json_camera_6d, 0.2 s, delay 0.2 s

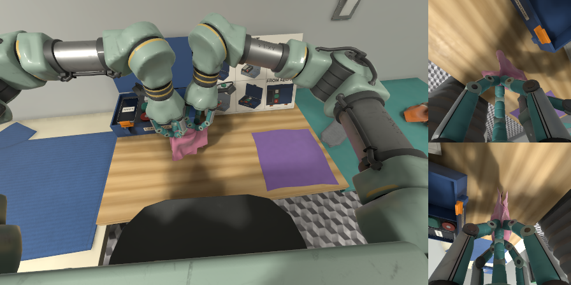R -55 -57 519, -22 61 76, -5 77 -64, 1, tips 0 -6 145, 5 9 147, -9 4 147. L -118 -31 499, 0 54 84, 6 -84 54, 1, tips 0 9 146, 5 -3 147, -8 -4 146. Base. Head -4 53. Camera 546, 0 -60 -80
{"right": {"position": [-0.055, -0.057, 0.519], "rotation": [0.975, 0.171, 0.138, -0.045, 0.770, -0.636], "gripper": 0.001, "thumb": [0.000, -0.006, 0.145], "index": [0.005, 0.009, 0.147], "middle": [-0.009, 0.004, 0.147]}, "left": {"position": [-0.118, -0.031, 0.499], "rotation": [-0.998, -0.051, 0.031, 0.060, -0.840, 0.540], "gripper": 0.001, "thumb": [0.000, 0.009, 0.146], "index": [0.005, -0.003, 0.147], "middle": [-0.008, -0.004, 0.146]}, "base": [0.000, 0.000, 0.000], "head": [-0.068, 0.927]}

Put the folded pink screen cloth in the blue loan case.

{"right": {"position": [-0.106, -0.097, 0.565], "rotation": [0.899, 0.437, -0.003, -0.366, 0.751, -0.550], "gripper": 0.050, "thumb": [0.000, 0.025, 0.121], "index": [-0.032, -0.018, 0.105], "middle": [0.032, -0.019, 0.105]}, "left": {"position": [-0.178, -0.089, 0.558], "rotation": [-0.925, -0.331, 0.185, 0.379, -0.810, 0.448], "gripper": 0.046, "thumb": [0.000, -0.022, 0.122], "index": [-0.033, 0.019, 0.105], "middle": [0.028, 0.016, 0.109]}, "base": [0.000, 0.000, 0.000], "head": [-0.070, 0.927]}
